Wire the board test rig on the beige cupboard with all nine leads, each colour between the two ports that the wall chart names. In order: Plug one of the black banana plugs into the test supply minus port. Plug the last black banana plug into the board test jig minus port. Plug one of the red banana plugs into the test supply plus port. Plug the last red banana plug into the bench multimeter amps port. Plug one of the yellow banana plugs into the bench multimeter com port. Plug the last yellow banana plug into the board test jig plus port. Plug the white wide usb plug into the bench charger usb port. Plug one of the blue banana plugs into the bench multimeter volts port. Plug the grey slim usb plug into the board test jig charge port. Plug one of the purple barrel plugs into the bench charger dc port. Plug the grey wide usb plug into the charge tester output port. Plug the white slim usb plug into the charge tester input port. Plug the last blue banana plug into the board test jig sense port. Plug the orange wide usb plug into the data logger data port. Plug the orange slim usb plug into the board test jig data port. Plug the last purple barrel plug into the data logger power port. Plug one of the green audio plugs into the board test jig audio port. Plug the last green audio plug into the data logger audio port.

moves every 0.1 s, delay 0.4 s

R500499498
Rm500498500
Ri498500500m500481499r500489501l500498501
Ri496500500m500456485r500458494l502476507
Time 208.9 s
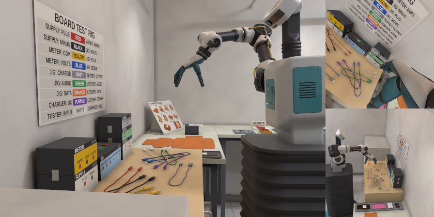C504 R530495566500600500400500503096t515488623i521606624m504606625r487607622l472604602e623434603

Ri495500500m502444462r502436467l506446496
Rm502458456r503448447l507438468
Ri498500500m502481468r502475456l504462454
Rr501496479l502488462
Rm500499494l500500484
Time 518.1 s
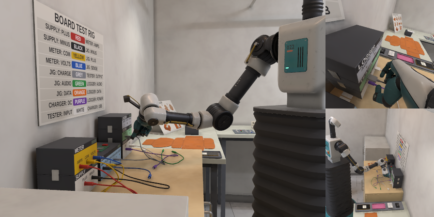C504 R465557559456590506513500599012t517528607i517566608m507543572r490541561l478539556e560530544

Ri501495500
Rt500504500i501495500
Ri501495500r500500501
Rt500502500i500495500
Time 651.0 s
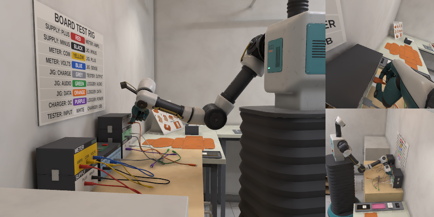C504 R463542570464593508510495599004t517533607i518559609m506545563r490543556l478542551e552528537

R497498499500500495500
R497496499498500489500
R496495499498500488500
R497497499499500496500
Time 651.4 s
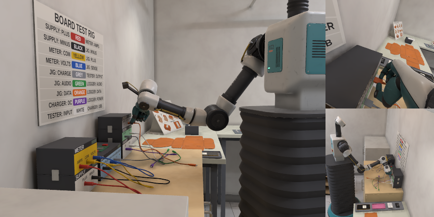C504 R462542570456589509510495599004t517533607i518559609m506545563r490543556l478542551e555531538

R498500498501500505500
R499502498502500512500
R499502498502499512500
R498500499500499504500
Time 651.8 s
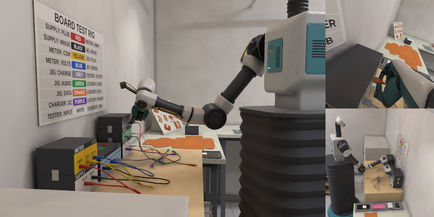C504 R462542570464593508510496599004t517533607i518559609m506545563r490543556l478542551e552528537

R497498499499500495500
R496496499498500488500
R496495499499500488500
R497497499500500496500
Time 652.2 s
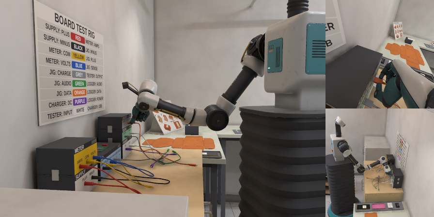C504 R462542570455589509510495599004t517533607i518559609m506545563r490543556l478542551e556531538

R498500499501500505500
R498502498501499512500
R498502498501499512500
R498500499501500504500
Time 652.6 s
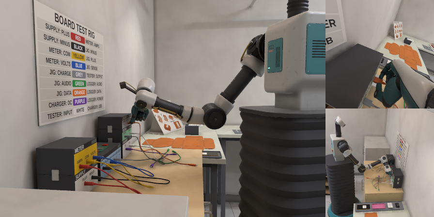C504 R462542570464593508510496599004t517533607i518559609m506545563r490543556l478542551e551528537

R497498499500500495500
R496496499499500488500
R496495499498500488500
R496497499499500496500
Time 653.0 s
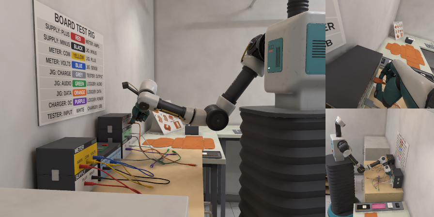C504 R462542570455589508510495599004t517533607i518559609m506545563r490543556l478542551e555531538

R497500499501499505500
R498502499502499510500
R498502498501499511500
R497501498500500505500
